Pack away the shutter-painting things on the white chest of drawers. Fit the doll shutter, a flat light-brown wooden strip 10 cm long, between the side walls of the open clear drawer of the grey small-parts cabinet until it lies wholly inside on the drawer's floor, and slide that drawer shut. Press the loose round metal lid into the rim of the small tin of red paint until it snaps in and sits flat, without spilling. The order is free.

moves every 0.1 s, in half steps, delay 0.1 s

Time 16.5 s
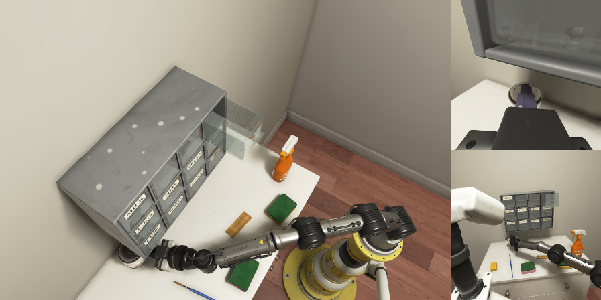C558 R426752317406527520521501598000e555724320

R507554499
R507564499
R507574502
R507582502
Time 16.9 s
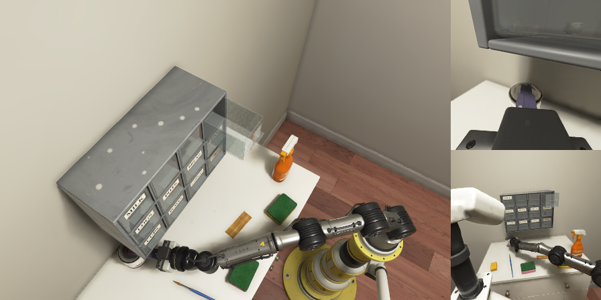C558 R426753317405524520521501598000e556726320

R508590500
R510598502
R511604500
R511608500
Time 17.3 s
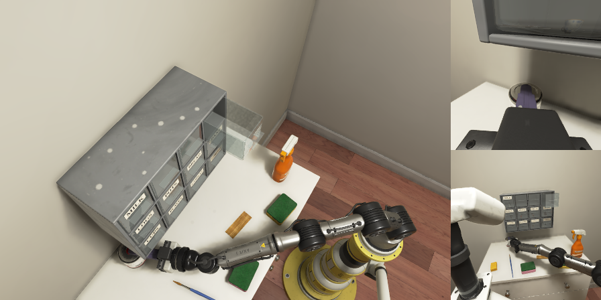C558 R426753317404520520521502598000e556728320

R511610500
hold
R510608502
R507600502
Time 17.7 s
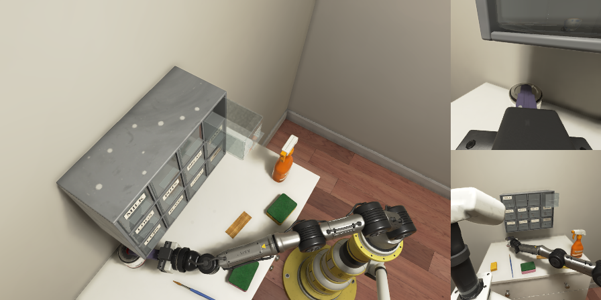C558 R427753317404519521521502598000e557729320

R507586502
R504568501
R501548504
R499528504
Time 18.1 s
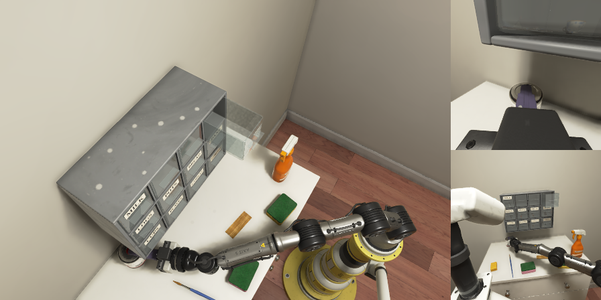C558 R426753317405523520521501598000e556727320

R500510503
R500498503
R499490501
R500488500
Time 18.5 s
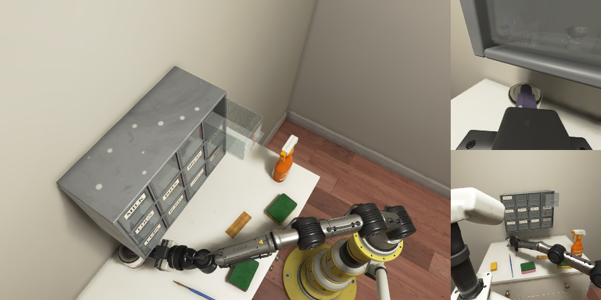C558 R426752318406528520521500598000e555724320

hold
hold
hold
R524496496500500500540
